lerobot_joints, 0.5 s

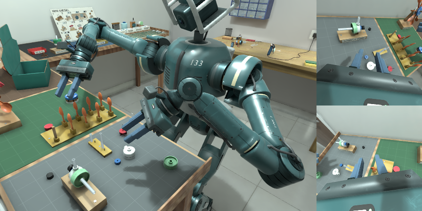R joints 134 65 -122 124 -104 40 43, 507 -192 168, 73 39 -57, 46 -89 -2, 34. L joints 62 42 -44 128 -120 79 43, 468 77 131, 60 -51 -62, -53 -83 17, 36. Torso joints 243. Base. Camera 755 437 489, -65 -57 -51, -67 74 3
{"right_j1.pos": 133.6, "right_j2.pos": 65.2, "right_j3.pos": -121.6, "right_j4.pos": 124.0, "right_j5.pos": -104.1, "right_j6.pos": 40.2, "right_j7.pos": 42.9, "right_grip.pos": 31, "left_j1.pos": 62.3, "left_j2.pos": 41.7, "left_j3.pos": -44.3, "left_j4.pos": 127.8, "left_j5.pos": -119.9, "left_j6.pos": 79.2, "left_j7.pos": 43.2, "left_grip.pos": 32, "t1.pos": 242.9, "forward.pos": 0.0, "left.pos": 0.0, "turn_left.pos": 0.0}

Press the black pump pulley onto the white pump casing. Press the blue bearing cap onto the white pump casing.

{"right_j1.pos": 122.6, "right_j2.pos": 40.6, "right_j3.pos": -121.7, "right_j4.pos": 104.8, "right_j5.pos": -99.4, "right_j6.pos": 39.8, "right_j7.pos": 46.6, "right_grip.pos": 31, "left_j1.pos": 65.6, "left_j2.pos": 29.5, "left_j3.pos": -57.5, "left_j4.pos": 125.6, "left_j5.pos": -136.7, "left_j6.pos": 97.3, "left_j7.pos": 62.5, "left_grip.pos": 32, "t1.pos": 242.8, "forward.pos": -0.1, "left.pos": 0.1, "turn_left.pos": 0.0}
